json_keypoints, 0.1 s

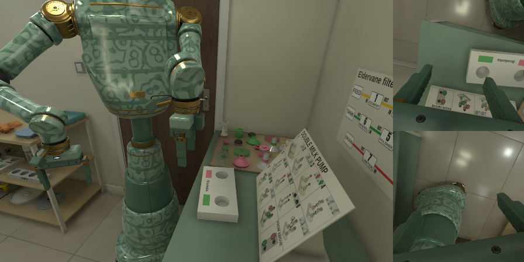R 362 -243 953, 0 0 -100, 0 -100 0, 110. L 519 115 1094, 0 1 -100, -87 49 1, 76. Base. Camera 976 12 1366, -88 25 -40, 27 96 0
{"right": {"points": [362.0, -242.7, 1073.3, 361.9, -177.7, 953.3, 361.9, -307.7, 953.4]}, "left": {"points": [519.0, 113.9, 1214.3, 477.0, 138.3, 1094.6, 560.5, 91.1, 1094.0]}, "base": [0.0, 0.0, 0.000]}

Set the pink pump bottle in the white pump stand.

{"right": {"points": [361.4, -243.2, 1052.9, 361.3, -178.3, 932.9, 361.3, -308.3, 932.9]}, "left": {"points": [518.5, 113.4, 1193.8, 476.5, 137.8, 1074.1, 560.0, 90.5, 1073.6]}}
